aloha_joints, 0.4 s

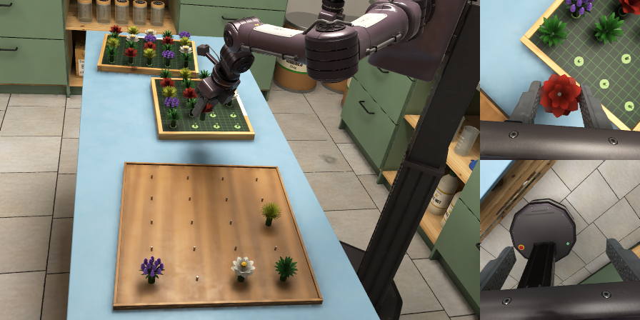R joints 148 26 -146 143 -39 16 -172, 308 -155 205, 0 0 -100, 0 -100 0, 110. L joints 78 79 -95 114 -51 -16 103, 483 318 118, 40 -12 -91, -28 -96 0, 45. Torso joints 850. Base. Camera -7 1368 780, 27 -77 -57, -90 -42 14
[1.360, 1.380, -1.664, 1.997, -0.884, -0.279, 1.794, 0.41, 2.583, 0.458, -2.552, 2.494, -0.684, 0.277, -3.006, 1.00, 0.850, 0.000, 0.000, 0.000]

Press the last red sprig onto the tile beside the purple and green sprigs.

[1.376, 1.103, -1.656, 1.993, -0.982, -0.421, 2.063, 0.29, 2.586, 0.459, -2.550, 2.495, -0.684, 0.279, -3.004, 1.00, 0.849, 0.000, 0.000, -0.001]
